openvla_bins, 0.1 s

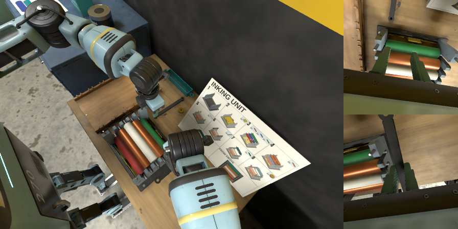R 22 165 552, -4 45 89, 64 70 -32, 16. L -80 -20 631, -4 44 90, 61 72 -33, 41. Base. Camera 744, 4 -45 -89

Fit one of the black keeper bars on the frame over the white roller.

124 128 128 128 128 128 0 128 128 128 128 128 128 96 128 128 128
